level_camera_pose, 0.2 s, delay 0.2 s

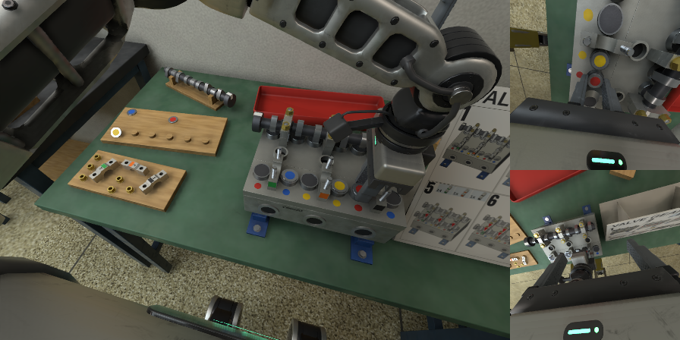R 279 111 296, 0 100 0, 97 0 -25, 110. L 184 329 209, 0 100 0, 26 0 97, 26. Base. Head 14 53. Camera 461, 0 80 60, 100 0 0
R570528324500600500597500475110 L546582302500600500526500597026 B500500500 E500500

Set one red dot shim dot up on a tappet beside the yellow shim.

L546582302500600500525500597038
